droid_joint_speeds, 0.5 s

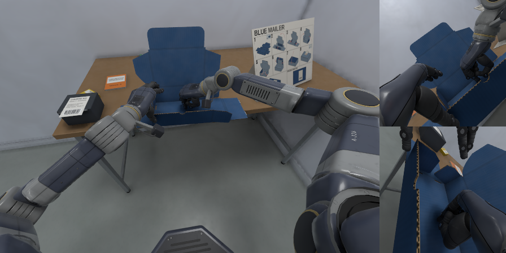R joints 37 92 -93 79 102 -40 -25, 607 -71 815, 23 9 -97, 49 85 19, 0, tips 21 44 81, 17 49 125, 6 44 74, -10 40 66, -22 39 60. L joints 42 58 -75 118 13 -59 48, 542 45 895, 60 -24 -76, -71 28 -65, 96, tips 15 12 123, 21 -104 125, 4 -106 125, -12 -107 122, -28 -104 102. Torso joints 380. Base. Head -8 48. Camera 108 -12 1240, 67 -10 -74, -14 -99 0

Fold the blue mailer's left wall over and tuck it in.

[0.00, 0.00, 0.00, 0.00, 0.00, 0.00, 0.00, 1.00, 0.000, 0.000, 0.000, 0.000, 0.000, 0.000, 0.000, 0.000, 0.000, 0.000, 0.000, 0.000, 0.000, 0.000, 0.000, 0.12, -0.08, -0.06, 0.10, -0.03, 0.00, -0.03, 0.00, 0.001, 0.002, 0.000, 0.000, 0.000, 0.000, 0.000, 0.000, 0.000, 0.000, 0.000, 0.000, 0.000, 0.000, 0.000, 0.000, 0.000, 0.000, 0.000, 0.00, 0.00]
